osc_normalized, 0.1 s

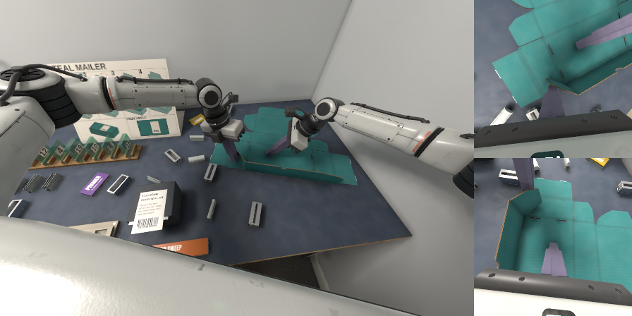R 569 -31 19, 4 49 -87, 100 -5 2, 0. L 495 101 42, 1 -25 -97, -26 -93 24, 0. Base. Head 12 52. Camera 141 16 506, 60 13 -79, 21 -98 0

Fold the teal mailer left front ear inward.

[0.000, 0.000, 0.000, 0.000, 0.000, 0.000, 0.99, 0.041, -0.064, 0.010, 0.001, 0.029, 0.112, 1.00, 0.000, 0.000, 0.000, 0.000, 0.000]
